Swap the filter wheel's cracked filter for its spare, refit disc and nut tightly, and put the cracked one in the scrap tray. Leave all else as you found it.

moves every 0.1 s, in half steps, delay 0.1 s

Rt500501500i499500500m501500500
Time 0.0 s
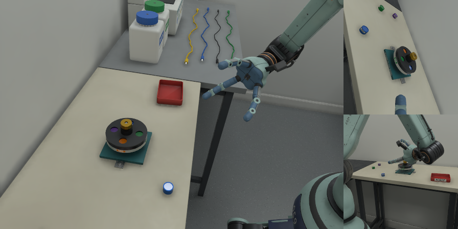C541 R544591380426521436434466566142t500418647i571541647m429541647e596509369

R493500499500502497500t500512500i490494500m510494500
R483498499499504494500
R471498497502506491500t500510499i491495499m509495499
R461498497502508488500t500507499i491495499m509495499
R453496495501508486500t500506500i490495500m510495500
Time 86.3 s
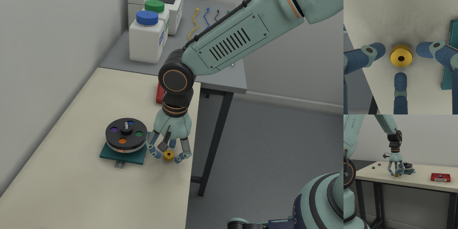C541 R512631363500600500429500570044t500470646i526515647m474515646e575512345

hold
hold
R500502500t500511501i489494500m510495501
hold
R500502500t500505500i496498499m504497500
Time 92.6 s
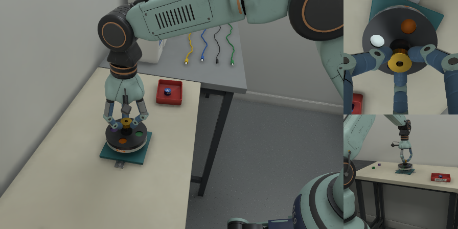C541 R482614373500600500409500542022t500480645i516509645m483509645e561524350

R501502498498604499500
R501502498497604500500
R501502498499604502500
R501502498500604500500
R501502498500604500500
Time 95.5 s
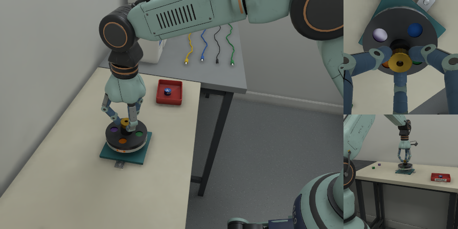C541 R482614373500600500600500496025t500479646i517510646m482510646e561524350

R498502499500462500500
R500500500500442500500t500501500
R500500500500424500500t500501500
R500500500500412500500i501500500m499501500
R500500500500402500500t500499500i502501500m499502500
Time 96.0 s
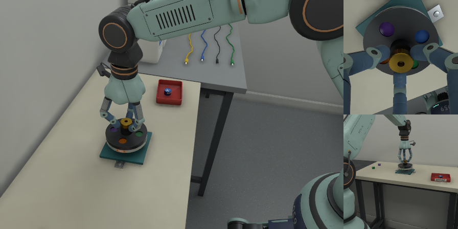C541 R482614372500600500592500539030t500477646i520511646m480510646e561524350

R500498500501400498500t500498501
R500498500503400500500
R500500500502398501500i501501501m499501501
R500500500500398500500t500499500
R500500500500400500500
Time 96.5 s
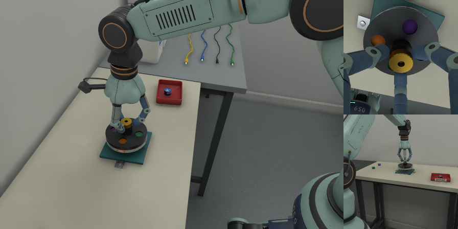C541 R482614372500600500523500597033t500475647i522512646m479512646e561524350

R500500500500400500500
R502498501501398498500
R499500502501400498500
R500500500500400500500
R500500500500400500500
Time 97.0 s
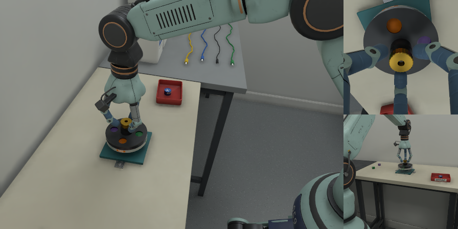C541 R482614373500600500434500575035t500474646i522512647m478513647e561524350

R500498500500400500500
R500500500501398498500
R500500500503400500500
R500500500502398501500
R500500500500400500500
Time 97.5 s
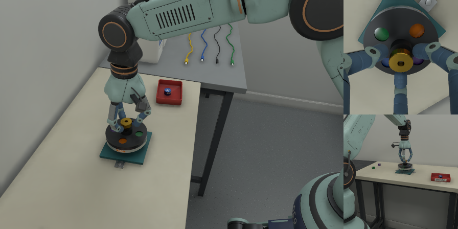C541 R482614373500600500401500490035t500474646i522512647m478513647e561524350

R500500500501400498500
R500500500501400498500
R500498500500398500500
R500498500500398500500
R500500500502400501500
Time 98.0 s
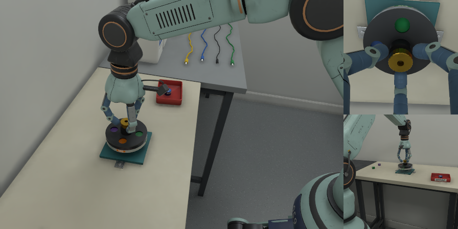C541 R482614372500600500451500413035t500474646i522512647m478513647e561524350

R500500500503400500500
R500500500501400498500
R500500500500400500500
R500500500500398500500
R500498500500398500500
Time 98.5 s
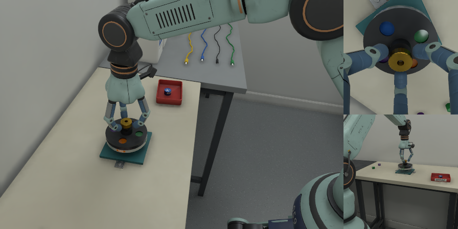C541 R482614373500600500542500409035t500474646i522512647m478513647e561524350

R500500500500406500500
R500500500502442501500
R500500500502478501500
hold
hold
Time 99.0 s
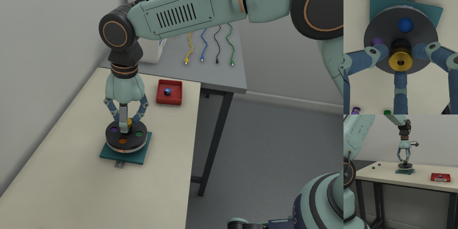C541 R482613372500600500588500453035t500474646i522512647m478513647e561524350

Rt500505500i495498500m505498500
R500500500500502500500
Rt500505500i495497500m505497500
R500500500500504500500t500501500i499499500m501499500
R500500500500506500500t500506497i492495496m508495496
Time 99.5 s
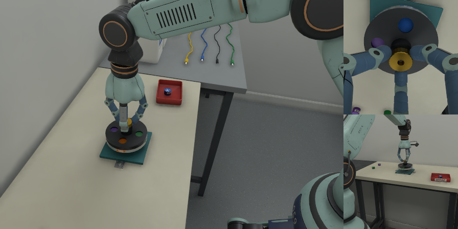C541 R482613373500600500588500452027t500478647i518511647m482511647e561524350

R500500500500510500500t500512494i485491491m515491491
R500500500500524500500t500516492i480489488m519488488
R500500500500538500500m518489489
R500498500498558499500t500514494
R500498500498576499500
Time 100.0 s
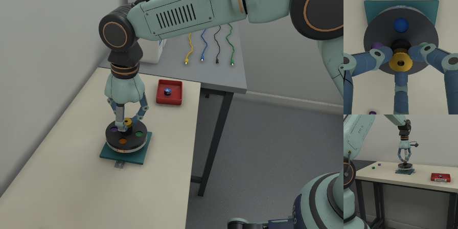C541 R482614373500600500574500433023t500480645i517509646m484510646e561524350

R500498500500588500500i481491490
R501498498500596500500
R500498500499602502500
R500498500499602502500
R500498500500602500500
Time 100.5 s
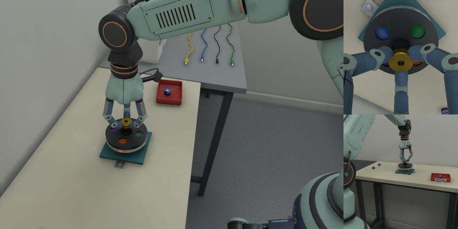C541 R482614373500600500496500400023t500480646i517509646m484510646e561524350

R500498500498600499500i480492490m517488490
R500498500497600500500
R500498500499602502500
R500498500500600500500
R498498499500600500500
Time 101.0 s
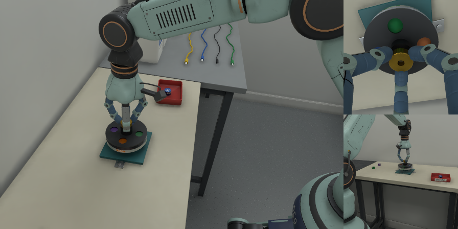C541 R482614373500600500416500446023t500480646i517509646m484510646e561524350

R498498499500600500500
R500498500499600502500
R500500500499600502500
R500500500499602502500
R500498500500602500500
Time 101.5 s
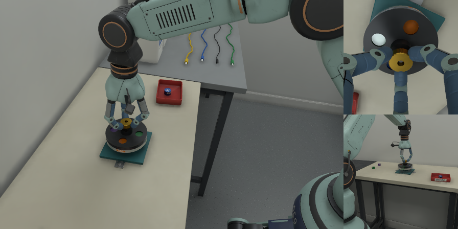C541 R482614372500600500407500537023t500480646i517509646m483510646e561524350

R500498500500600500500
R500500500499600502500
R500498500499602502500
R500498500500600500500
R500500500500602500500
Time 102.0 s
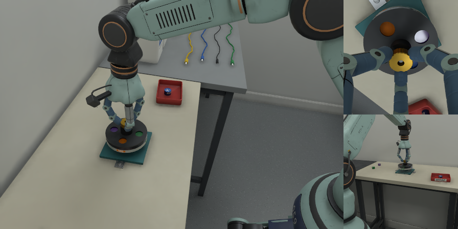C541 R482614372500600500476500597023t500480646i517509646m483510646e561524350

R500500500499602502500
R500498500499602502500
R500498500500602500500
R500500500500600500500
R500500500500600500500
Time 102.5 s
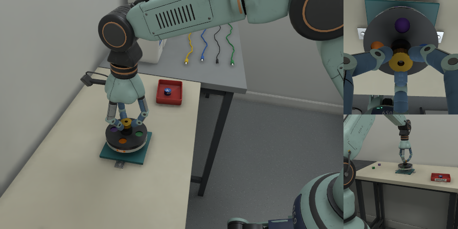C541 R482614372500600500565500576023t500480646i517510646m483510646e561524350

R500498500500602500500
R500498500500602500500
R501498498499592502500
R501498498499558502500
R500498500500520500500t500514493i480492489m517488490
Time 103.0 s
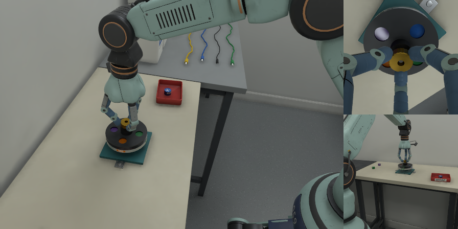C541 R482614373500600500600500497023t500480646i517509646m483510646e561524350

hold
hold
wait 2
R501498498
hold
hold
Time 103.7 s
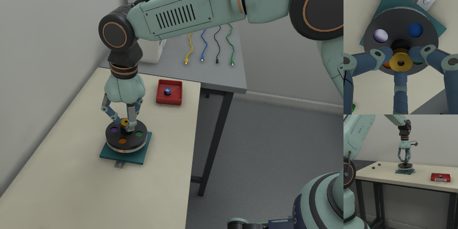C541 R482614373500600500600500493023t500480646i516510646m483510646e561524350

R501496498500498500500t500507497i490495495m509494495
R501496498500496500500t500501500i499500500m501500500
R501498498500494500500t500498500i502501500m498501500
R500498500500490500500t500496500i503502500m497502500
R500498500500478500500
R500500500500462500500t500499500
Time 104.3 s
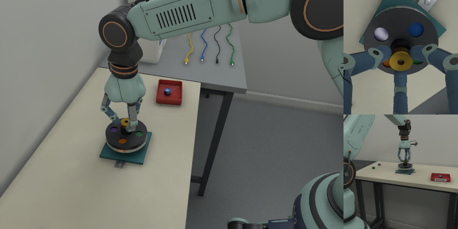C541 R482613372500600500600500498028t500477646i519511647m481511646e561524350

R500500500500442500500t500499500i502501500m498501500
R500500500501426498500i502501500m498501500
R500500500501412498500t500499500i502501500
R500502500500402500500
R500500500500400500500t500499500
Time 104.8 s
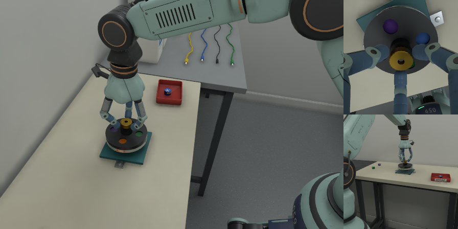C541 R482613372500600500584500554034t500475646i521513646m478512646e561524350

R500500500500398500500
R500500500500398500500
R500500500500400500500
R500500500500400500500
R500500500502398501500
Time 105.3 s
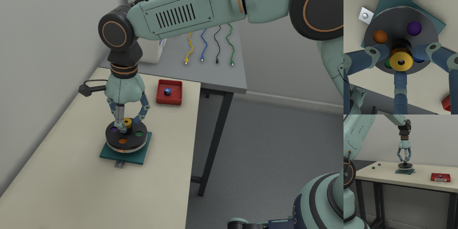C541 R482613372500600500505500600035t500474646i522513646m478512646e561524350

R500500500502398501500
R500500500501398498500
R500500500501398498500
R500500500501398498500
R500500500500400500500
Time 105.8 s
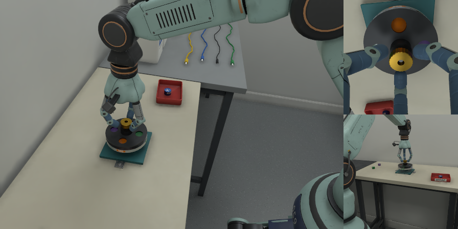C541 R482614372500600500421500561035t500474646i522513646m478512646e561524350

R500500500500400500500
R500500500500400500500
R500500500501398498500
R500500500501398498500
R500500500500400500500
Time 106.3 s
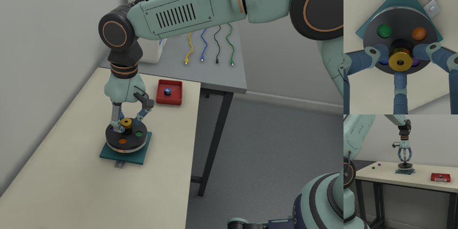C541 R482613372500600500404500471035t500474646i522513646m478512646e561524350

R500500500500400500500
R500500500502400501500
R500500500502398501500
R500500500501398498500
R500500500501398498500
